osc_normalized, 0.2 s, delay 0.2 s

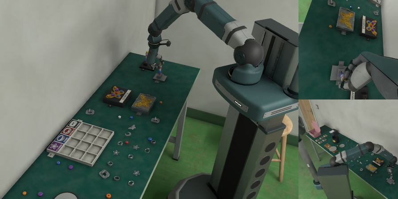R 131 -568 89, -60 -9 -80, 79 12 -60, 6, tips 14 16 125, 20 37 110, 5 38 107. Base. Camera 965 846 1083, -39 -70 -60, -89 45 6

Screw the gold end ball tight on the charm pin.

[-0.007, -0.027, -0.005, -0.003, -0.002, -0.509, 1.00, 0.000, 0.000, 0.000, 0.000, -0.006, 0.000, 0.000, 0.000, 0.000, 0.000, 0.000, 0.000]
